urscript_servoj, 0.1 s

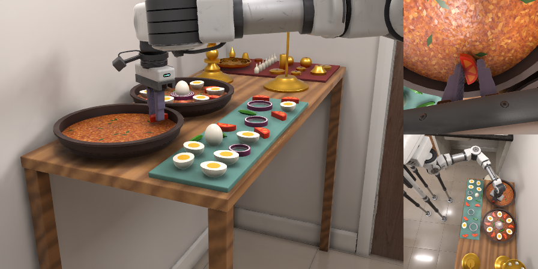R joints -42 88 97 92 -88 -83 61, 786 -41 52, 0 0 -100, 93 -37 0, 21. Torso joints 672. Base. Camera 75 839 411, 52 -78 -35, -84 -54 -2
servoj([-0.7275, 1.5394, 1.6862, 1.6076, -1.5337, -1.4567, 1.0630])
rq_move(206)
set_torso([0.672])
set_base([0.000, 0.000, 0.0000])

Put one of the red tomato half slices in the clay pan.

servoj([-0.7269, 1.5286, 1.6931, 1.6052, -1.5227, -1.4500, 1.0632])
rq_move(171)
